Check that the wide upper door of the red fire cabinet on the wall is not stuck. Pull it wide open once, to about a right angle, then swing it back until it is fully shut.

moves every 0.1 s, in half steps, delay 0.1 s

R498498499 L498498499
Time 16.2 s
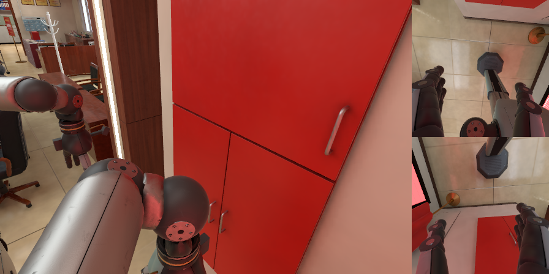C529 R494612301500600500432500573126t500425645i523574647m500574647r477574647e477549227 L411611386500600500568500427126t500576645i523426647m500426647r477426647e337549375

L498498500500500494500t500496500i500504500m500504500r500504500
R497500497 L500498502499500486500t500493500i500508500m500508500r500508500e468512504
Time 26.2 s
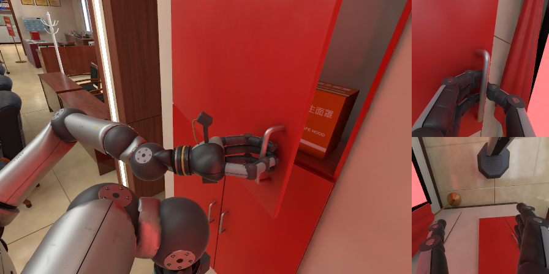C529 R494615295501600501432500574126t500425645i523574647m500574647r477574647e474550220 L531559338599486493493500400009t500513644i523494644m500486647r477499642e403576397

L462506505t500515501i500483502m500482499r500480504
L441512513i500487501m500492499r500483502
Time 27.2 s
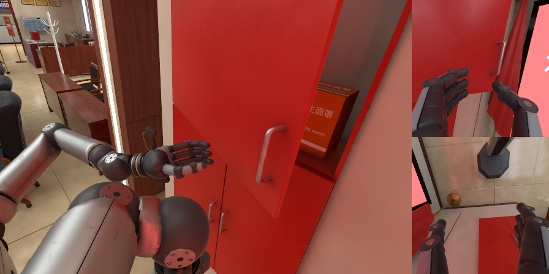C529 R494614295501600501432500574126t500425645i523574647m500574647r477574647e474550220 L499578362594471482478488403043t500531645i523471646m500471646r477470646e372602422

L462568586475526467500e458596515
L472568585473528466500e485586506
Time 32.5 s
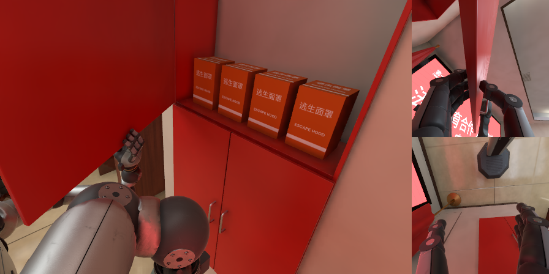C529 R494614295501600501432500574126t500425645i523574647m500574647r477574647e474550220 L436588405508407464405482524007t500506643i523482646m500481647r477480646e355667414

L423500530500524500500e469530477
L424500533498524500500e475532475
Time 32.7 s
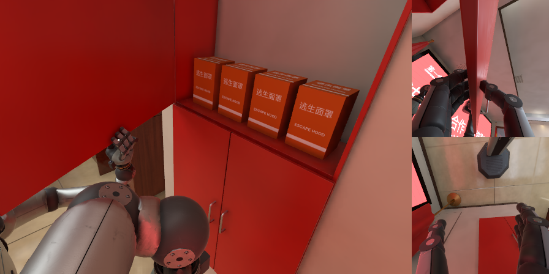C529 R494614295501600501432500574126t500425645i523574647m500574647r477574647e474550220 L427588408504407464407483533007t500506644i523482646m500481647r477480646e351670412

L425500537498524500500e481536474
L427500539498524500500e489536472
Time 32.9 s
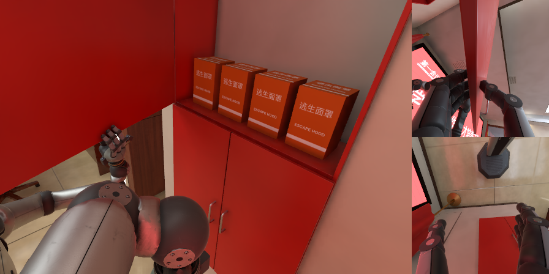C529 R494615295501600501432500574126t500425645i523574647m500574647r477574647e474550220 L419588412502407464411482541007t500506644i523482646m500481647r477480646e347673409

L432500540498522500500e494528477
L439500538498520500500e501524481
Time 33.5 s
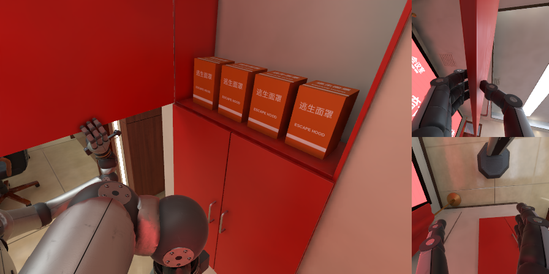C529 R494614295501600501432500574126t500425645i523574647m500574647r477574647e474550220 L398588426495406466423482562007t500506644i523482646m500481647r477481646e346682402

L479498516498508500500
L489498507
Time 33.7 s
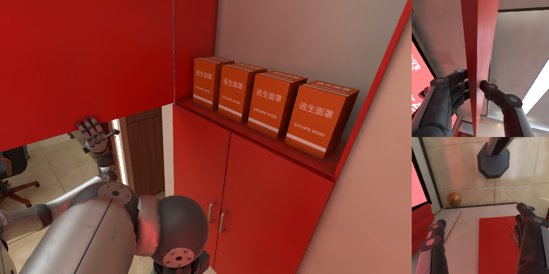C529 R494614295501600501432500574126t500425645i523574647m500574647r477574647e474550220 L395588429494406466426482565007t500507644i523482646m500482647r477481646e346683402

L496500499
hold
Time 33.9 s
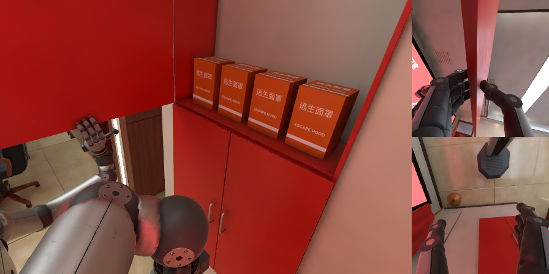C529 R494614295501600501432500574126t500425645i523574647m500574647r477574647e474550220 L394588430494406467427482565007t500507644i523482646m500482647r477481646e346683401

hold
L509498487502498500500
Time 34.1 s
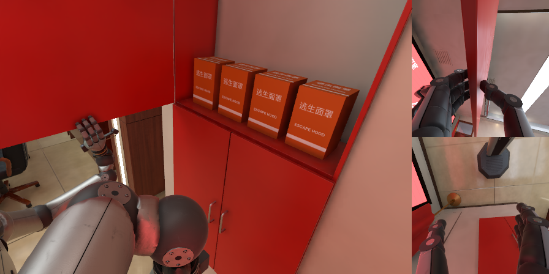C529 R494614295501600501432500574126t500425645i523574647m500574647r477574647e474550220 L394588430494406467427482565007t500507644i523482646m500482647r477481646e346683401

L517498479502494500500
L528498470500490500500
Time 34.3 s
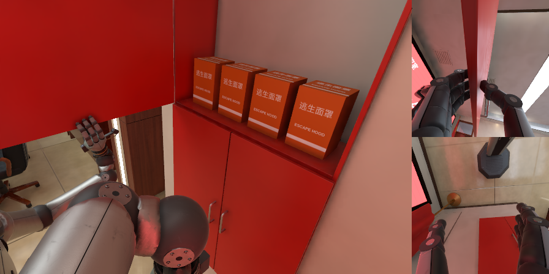C529 R494614295501600501432500574126t500425645i523574647m500574647r477574647e474550220 L395588429494406467426482565007t500507644i523482646m500482647r477481646e346683401

L534498465500486500500
L544498460502484500500
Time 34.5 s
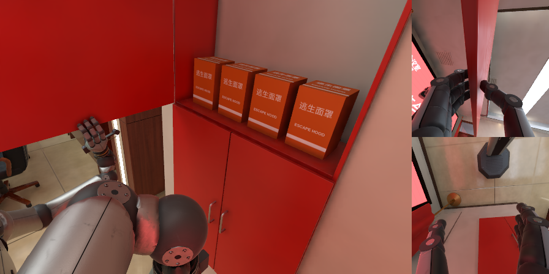C529 R494614296501600501432500574126t500425645i523574647m500574647r477574647e474550220 L398588426495406467423482561007t500507644i523482646m500482647r477481646e345682402

R501500496 L551498456501482498500
L561498454501480498500
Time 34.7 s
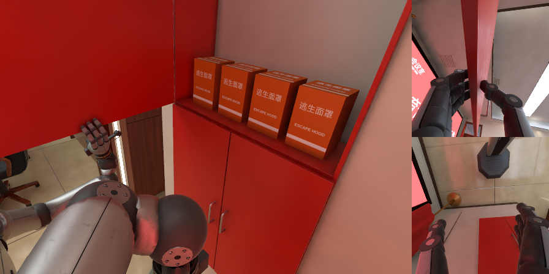C529 R494614295501600501432500574126t500425645i523574647m500574647r477574647e474550220 L403588422496406466419483556007t500507644i523482646m500482647r477481646e346681403

L566498453502478500500
L573498453502476500500
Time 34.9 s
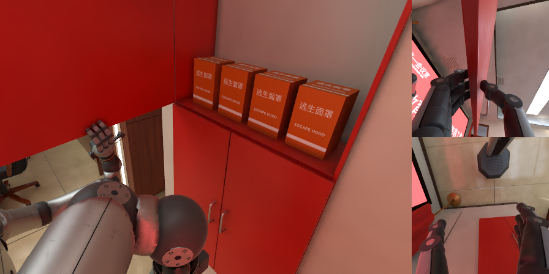C529 R494614295501600501432500574126t500425645i523574647m500574647r477574647e474550220 L408588418497406465416484552007t500507644i523482646m500482647r477481646e347680404

L574498457502476500500
L575498463502474501500
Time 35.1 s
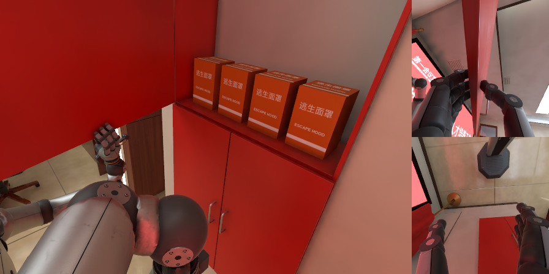C529 R494614295501600501432500574126t500425645i523574647m500574647r477574647e474550220 L418588412500406465411484542007t500507644i523482646m500482647r477481646e350678406

L578498464502474501500
L577500470502476500500
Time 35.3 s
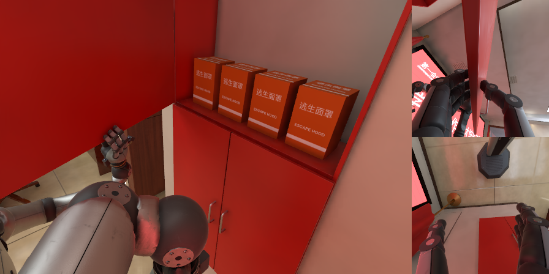C529 R494614295501600501432500574126t500425645i523574647m500574647r477574647e474550220 L425588409503407464408483535007t500507644i523482646m500482647r477481646e351677407

L578500474502476500500
L581498478502474501500
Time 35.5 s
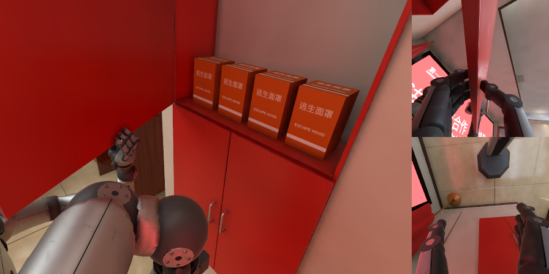C529 R494614295501600501432500574126t500425645i523574647m500574647r477574647e474550220 L436588405506407464404484524007t500507644i523482646m500482647r477481646e359676409

L582498480502474501500
L581500486502476501500
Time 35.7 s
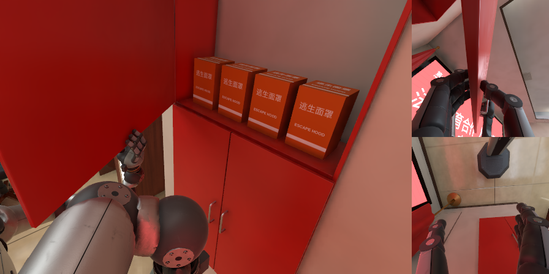C529 R494614295501600501432500574126t500425645i523574647m500574647r477574647e474550220 L443588404509407464403484517007t500507644i523482646m500482647r477481646e361675409

L580500490500476502500
L581500492500474502500
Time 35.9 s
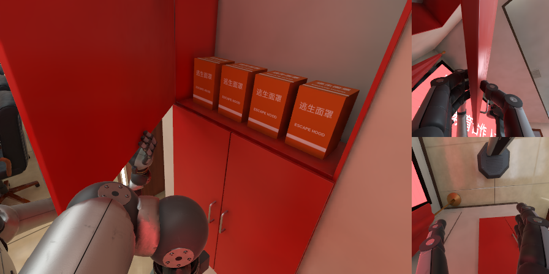C529 R494614295501600501432500574126t500425645i523574647m500574647r477574647e474550220 L452588402512407465402484508007t500507644i523482646m500482647r477481646e367674410

L580500497500474502500
L581500501500476502500
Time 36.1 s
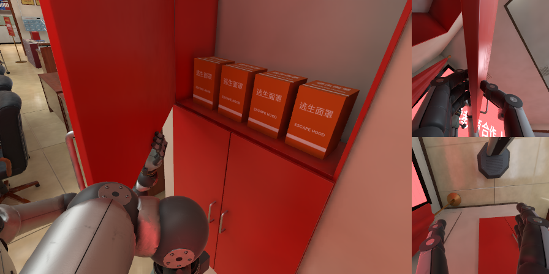C529 R494614295501600501432500574126t500425645i523574647m500574647r477574647e474550220 L461588401516407466401483498007t500507644i523482646m500482647r477481646e373672410

L581500504500476502500
L582500508500476502500
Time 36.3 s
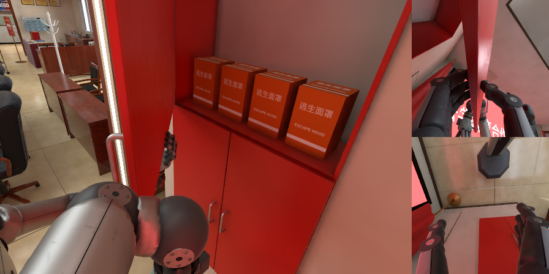C529 R494614295501600501432500574126t500425645i523574647m500574647r477574647e474550220 L473588401520407468402483487007t500507644i523482646m500482647r477481646e383670409

L579500511500474502500
L578500516499474502500
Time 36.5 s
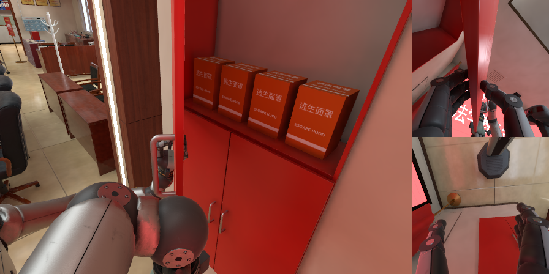C529 R494615295501600501432500574126t500425645i523574647m500574647r477574647e474550220 L482588403523408470404483478007t500507644i523482646m500482647r477481646e390669408

L577500520499476502500
L576500522499476502500
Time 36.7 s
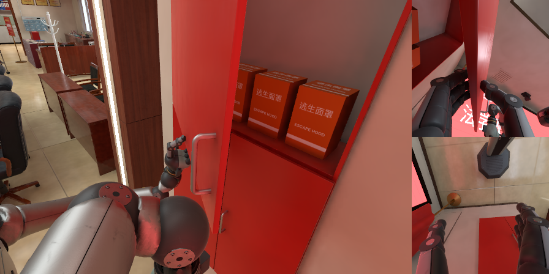C529 R494615295501600501432500574126t500425645i523574647m500574647r477574647e474550220 L489588404526408472406483471007t500507644i523482646m500482647r477481646e394668407

L572500525499476502500
L566500525498478500500
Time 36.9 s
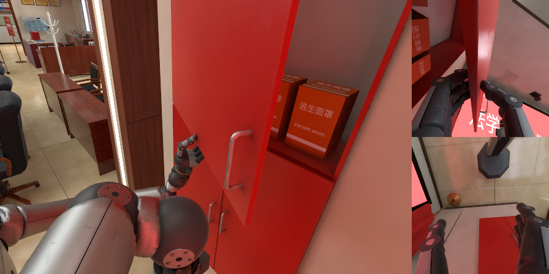C529 R494614295501600501432500574126t500425645i523574647m500574647r477574647e474550220 L498588407529408475409482462007t500507644i523482646m500482647r477481646e401666404

L558500525498480500500t500493497i500503499m500505498r500503499
L547500521499482502500t500498499i500501500m500502500r500501500
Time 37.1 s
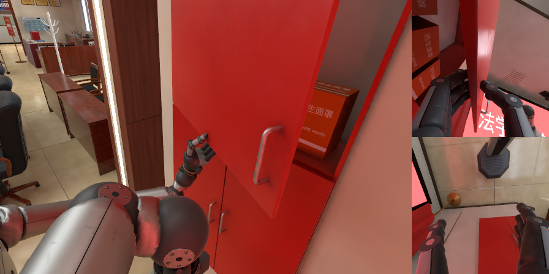C529 R494615295501600501432500574126t500425645i523574647m500574647r477574647e474550220 L506588410531407478413482455007t500507644i523482646m500482647r477481646e408663401

L535500518499486502500t500501500i500499500m500499500r500499500
L526500514498490500500
